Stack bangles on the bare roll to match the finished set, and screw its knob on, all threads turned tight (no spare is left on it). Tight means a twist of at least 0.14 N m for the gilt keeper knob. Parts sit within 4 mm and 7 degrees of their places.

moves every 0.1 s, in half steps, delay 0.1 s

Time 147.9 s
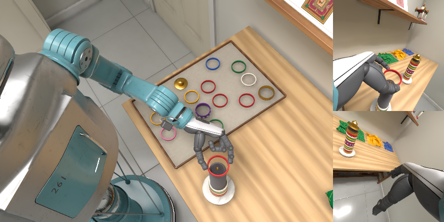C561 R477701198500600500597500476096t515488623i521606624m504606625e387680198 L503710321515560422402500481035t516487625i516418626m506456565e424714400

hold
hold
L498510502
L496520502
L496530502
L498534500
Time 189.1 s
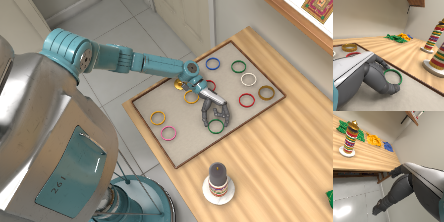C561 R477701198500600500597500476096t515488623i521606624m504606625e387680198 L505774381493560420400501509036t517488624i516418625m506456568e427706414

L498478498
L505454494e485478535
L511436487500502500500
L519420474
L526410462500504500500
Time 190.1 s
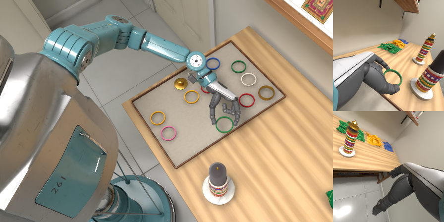C561 R477701198500600500597500476096t515488623i521606624m504606625e387680198 L513742367489560421401500513035t516488624i516419626m506456566e431690431

L521420428500504500500
L515422425
L509424425498502500500
L496426419
L484432416e522514480
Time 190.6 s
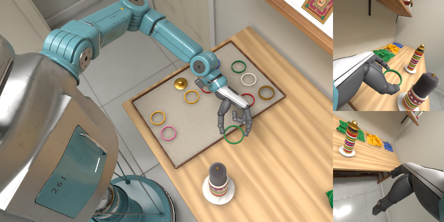C561 R477701198500600500597500476096t515488623i521606624m504606625e387680198 L518721348487561422401500517035t516488624i516419626m506456566e447675435

L468442414500496502500e501554468
L456452419500492500500
L451470431500488500500t502494500m500500499
L449490447498488500500
L461508466498490500500
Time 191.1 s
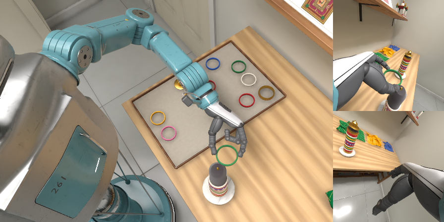C561 R477701198500600500597500476096t515488623i521606624m504606625e387680198 L509708327490561421401500513035t516488624i516419626m506456566e448687427

L476518482
L489514493500498500500
hold
hold
L500500500
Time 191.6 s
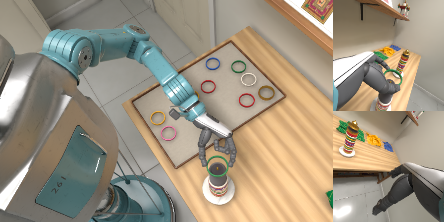C561 R477701198500600500597500476096t515488623i521606624m504606625e387680198 L504710321494560420400500508035t517488625i516419626m506456565e443696422

hold
hold
Lt499494499
L500502500
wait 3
L500510500
L500520500
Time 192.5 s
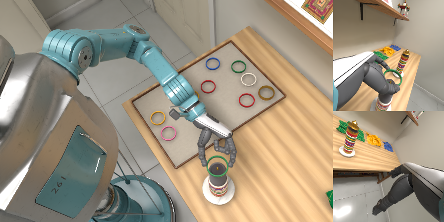C561 R477701198500600500597500476096t515488623i521606624m504606625e387680198 L504710321494560420400500508035t516488624i516419626m506456565e443696422

L500530500
L500536500
L500542500
L500546500
L500546500
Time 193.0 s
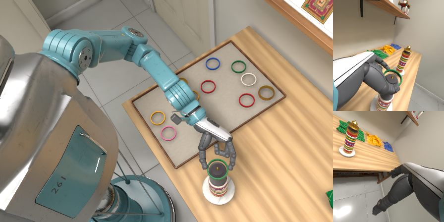C561 R477701198500600500597500476096t515488623i521606624m504606625e387680198 L504718321494560420400500508035t516488624i516419626m506456565e440698421

L500546500
L500552500
L500556500
L500550500
L500542500
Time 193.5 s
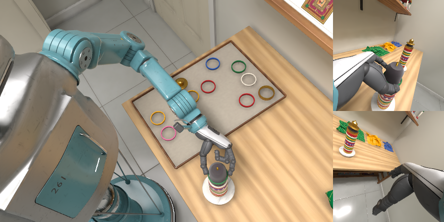C561 R477701198500600500597500476096t515488623i521606624m504606625e387680198 L504731321494560420400500508035t516488624i515419626m506456565e437701419

L500528500t502494500i500506499
L500516500
L500508500
hold
Lt499493500
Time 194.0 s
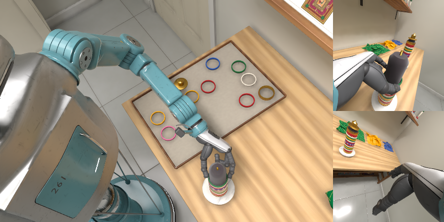C561 R477701198500600500597500476096t515488623i521606624m504606625e387680198 L504738321494560420400500508035t517488624i515419625m506456565e436702417

hold
hold
hold
Lt500495500i500505500
Lt500498500i500502500
Lt500501500i500499500
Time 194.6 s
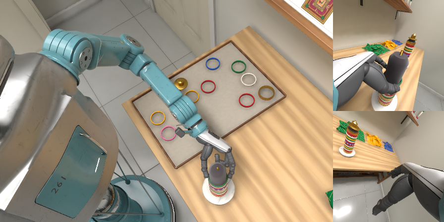C561 R477701198500600500597500476096t515488623i521606624m504606625e387680198 L504738321494560420400500508036t516488625i515419625m506456565e436702417

Lt500501500i500499500
Lt500502500i500498500
Lt500503500i500498500
Lt500506500i500494500m500500501
Lm500501505
Lt499504500m500500506
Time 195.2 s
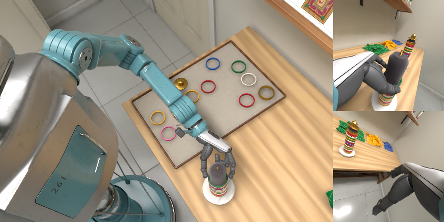C561 R477701198500600500597500476096t515488623i521606624m504606625e387680198 L504738321494560420400500508042t516492625i515415625m506456565e436702417

Lm500500506
L500498502m500500504
L500488504m500500503
L501472506
L501452512
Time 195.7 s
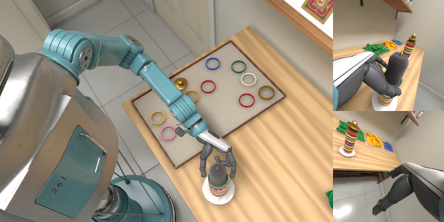C561 R477701198500600500597500476096t515488623i521606624m504606625e387680198 L504737322494560420400500508047t515496625i515411625m506457573e436702418

L502432518
L504412524e522454542
L503400530500502500500e529440549
L504394537
L504398543500504500500
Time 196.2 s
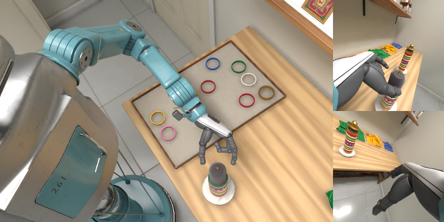C561 R477701198500600500597500476096t515488623i521606624m504606625e387680198 L504718327494560420400500508047t515496625i515411625m506456574e440692427

L499412550500508500500
L492426558500510500500
L484454559500512500500e479404550
L474490558500512500500e449462531
L472514562498512500500e430498521
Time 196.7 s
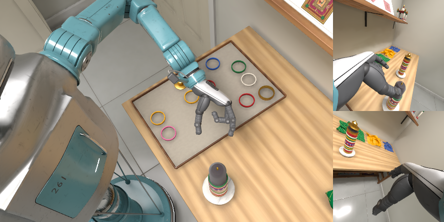C561 R477701198500600500597500476096t515488623i521606624m504606625e387680198 L503697341488561421401500515047t515496625i515411625m506456574e442666442

L463534565498512500500e420512514
L455556568500514500500e413528505
L447572565500512500500
L446576559500512500500
L444580555500512500500
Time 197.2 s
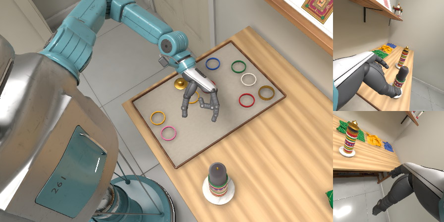C561 R477701198500600500597500476096t515488623i521606624m504606625e387680198 L492708358480560422403500525047t515496625i515411625m506456574e420671444

L445582553502510500500
L445582553502508500500
L443582551500508500500
L443582551500508498500
L443582551502506498500
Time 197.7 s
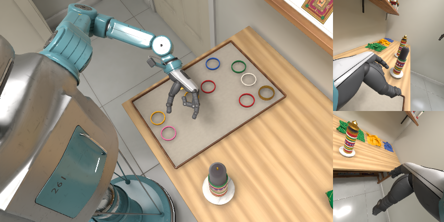C561 R477701198500600500597500476096t515488623i521606624m504606625e387680198 L477729372474560424405500532047t515496625i515411625m506456574e401682436

L443582549502506500500e468516477
L441584548e476516480
L441584548502504500500
L441582548502504500500
L448574543500504500500
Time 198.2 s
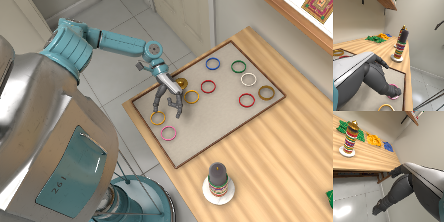C561 R477701198500600500597500476096t515488623i521606624m504606625e387680198 L461751384471560425407500536047t515496625i515411625m506456574e392688429

L454566536500504500500
L467552525
L480538516
L491522507502502500500
hold
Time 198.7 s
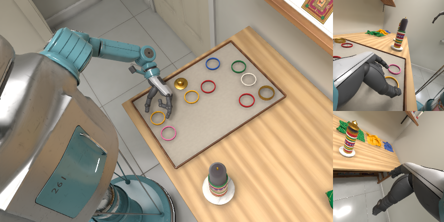C561 R477701198500600500597500476096t515488623i521606624m504606625e387680198 L451766393470560426408501538047t515496625i515411625m506456574e393694424

hold
hold
L500516502
L500532504
L500534502
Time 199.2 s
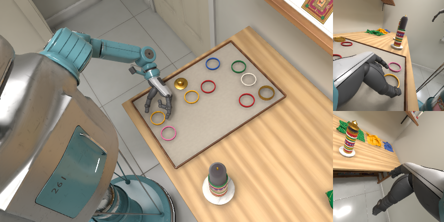C561 R477701198500600500597500476096t515488623i521606624m504606625e387680198 L450768393469560427408500539047t515496625i515411625m506456574e394695423

L500526500
L500514500
L500506500
hold
Lt497499499i499499500
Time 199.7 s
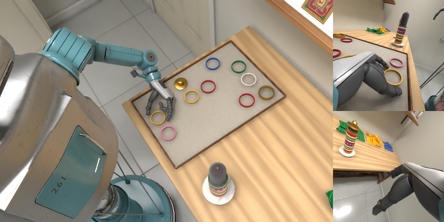C561 R477701198500600500597500476096t515488623i521606624m504606625e387680198 L450774393469560426408501539047t517497624i516411625m506456574e397698421

hold
Lt497495500i499506500
Lt498490500i499512500
Lt498495500i499504500
Lt498494500i500505500m500500499
Lt498493500i500506500m500500497
hold
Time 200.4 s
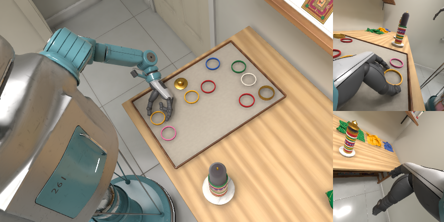C561 R477701198500600500597500476096t515488623i521606624m504606625e387680198 L450774393469560426408501539039t517491624i516416625m506456573e397698421

Lt498494500i499506500m500500497
Lt498494500i499506500m500500497
hold
Lm500500497
hold
L498502500
L498490500m500499498
L500472498
